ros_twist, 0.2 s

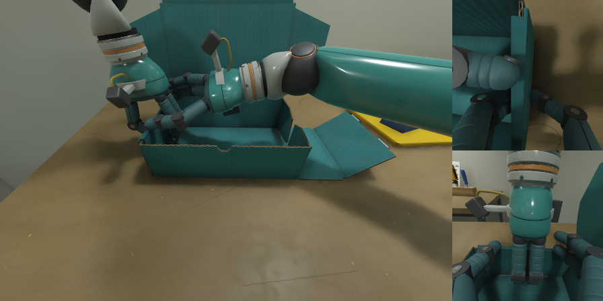R 478 113 97, 4 96 -26, 99 -1 11, 80, tips 0 -50 146, 12 48 147, -12 47 147. L 480 127 27, 0 -13 -99, 2 99 -13, 6, tips 0 11 143, 12 -12 146, -12 -12 146. Base. Head 0 40. Camera 192 0 235, 77 0 -64, 0 -100 0

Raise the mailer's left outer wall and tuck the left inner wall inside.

right_twist: {linear: {x: 0.001, y: -0.010, z: -0.044}, angular: {x: 0.00, y: 0.00, z: 0.00}}
right_gripper: {position: 0.082}
right_thumb: {thumb_x: 0.000, thumb_y: 0.000, thumb_z: 0.000}
right_index: {index_x: 0.000, index_y: 0.000, index_z: 0.000}
right_middle: {middle_x: 0.000, middle_y: 0.000, middle_z: 0.000}
left_twist: {linear: {x: 0.000, y: 0.000, z: 0.000}, angular: {x: 0.00, y: 0.00, z: 0.00}}
left_gripper: {position: 0.000}
left_thumb: {thumb_x: 0.000, thumb_y: 0.000, thumb_z: 0.000}
left_index: {index_x: 0.000, index_y: 0.000, index_z: 0.000}
left_middle: {middle_x: 0.000, middle_y: 0.000, middle_z: 0.000}
cmd_vel: {linear: {x: 0.000, y: 0.000}, angular: {z: 0.00}}
head: {pan: 0.00, tilt: 0.00}
